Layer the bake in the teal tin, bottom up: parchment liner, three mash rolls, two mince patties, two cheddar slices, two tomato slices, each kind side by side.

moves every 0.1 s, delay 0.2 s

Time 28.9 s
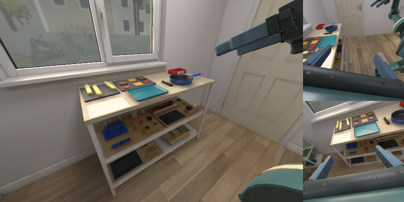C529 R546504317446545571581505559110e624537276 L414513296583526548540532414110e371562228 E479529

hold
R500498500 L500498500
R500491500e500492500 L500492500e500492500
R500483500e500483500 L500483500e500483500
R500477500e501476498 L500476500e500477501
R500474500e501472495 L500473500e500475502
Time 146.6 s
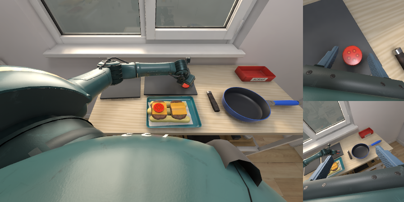C552 R601495249523545586596505472110e616528162 L555618379539581544575500434076e461565336 E531552

L500506499
L500506499
L500506500
L500506500
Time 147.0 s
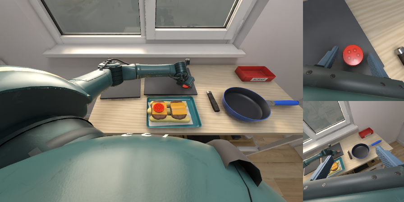C552 R601495249523545586596505472110e616528162 L554621379539581544575500434076e461566335 E531552

L500500500
hold
hold
hold
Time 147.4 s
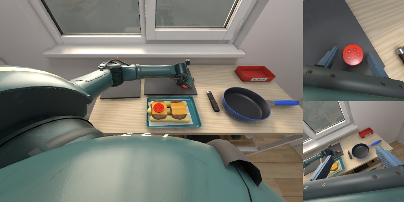C552 R601495249523545586596505472110e616528162 L554621379539581544575500434076e462566335 E531552

hold
hold
L500500501500500499472
L500499501
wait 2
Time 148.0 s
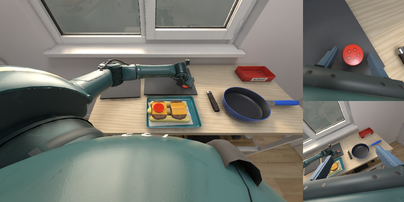C552 R601495249523545586596505472110e616528162 L554621379539581544575500434074e461566335 E531552

hold
hold
hold
hold
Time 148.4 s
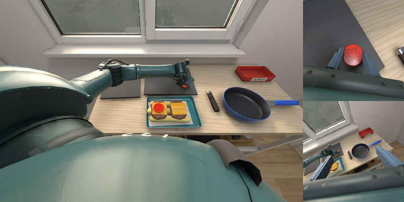C552 R601495249523545586596505472110e616528162 L554621379540580544575499434048e461566335 E531552

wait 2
L499489497
L497477493
L494464486500502500500
L490459478500504501500
L486463467500507501500
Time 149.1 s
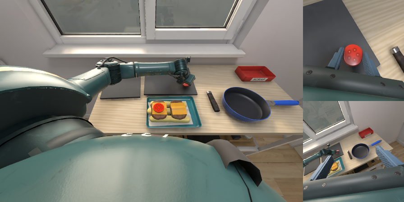C552 R601495249523545586596505472110e616528162 L554615377540580544575499434048e460565336 E531552

L483476456500511500500
L480487448500514500500
L478495445500515500500e469495498
L478499444500515501500e471497497
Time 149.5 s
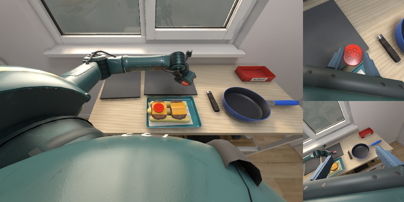C552 R601495249522545586596505472110e616528162 L548602362545580539566500425048e450560338 E531552

L478501444500516501500e473499495
L479504447499515501500e476501494
L481507453499513500500e479501494
L488516467499509500500
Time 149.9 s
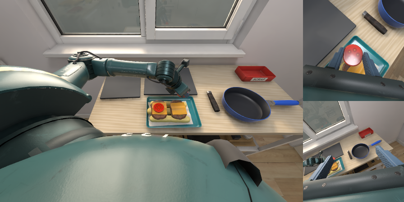C552 R601495249522545586596505472110e616528162 L539601340552580530549501413048e438559336 E531552

L494522484500505500500
L498523494
L500517499
L500509500
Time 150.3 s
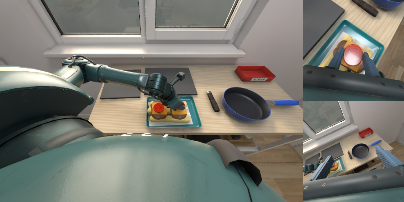C552 R601495249523545586596505472110e616528162 L535608329555581523538501408048e432561334 E531552

L500503500500500500518
hold
hold
hold
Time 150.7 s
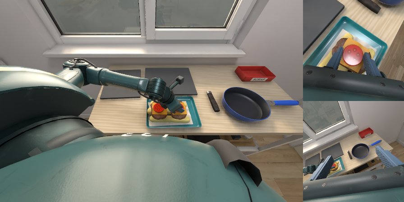C552 R601495249523545586596505472110e616528162 L535611329554581523538501408057e432563333 E531552

hold
hold
L500487500
L500473500500500500534
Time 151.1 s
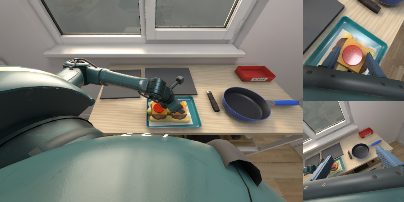C552 R601495249523545586596505472110e616528162 L535611329554581523539501408066e432563333 E531552

L500461500
L500456500
L500452500e504476509
L500453500
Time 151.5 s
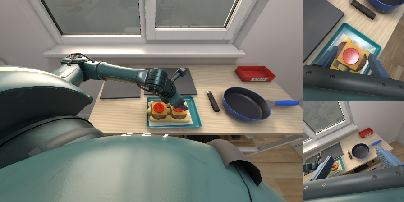C552 R601495249523545586596505472110e616528162 L535599328555580523539500408084e432560335 E531552

L499458501
L500465500
L500474500
L500482500
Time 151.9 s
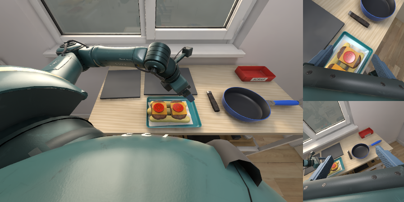C552 R601495249523545586596505472110e616528162 L534580329555580523539500408100e434551338 E531552

L500491500
hold
hold
hold
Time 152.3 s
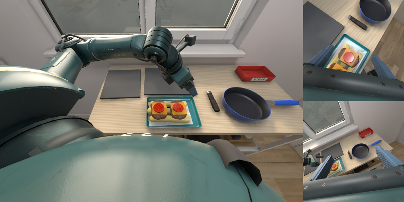C552 R601495249523545586596505472110e616528162 L534574328555581523539500408100e435547339 E531552

hold
hold
hold
hold
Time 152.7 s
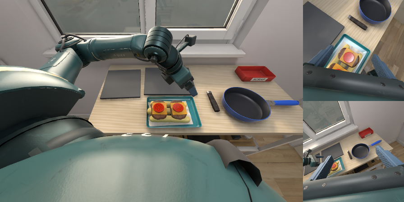C552 R601495249523545586596505472110e616528162 L535574328555580523539500408100e435547339 E531552

hold
hold
hold
hold
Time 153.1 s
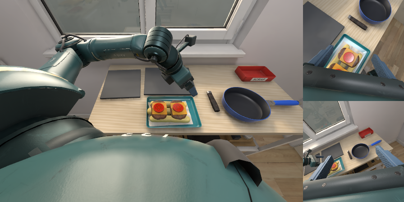C552 R601495249523545586596505472110e616528162 L535574328555580523539500408100e435547339 E531552

done
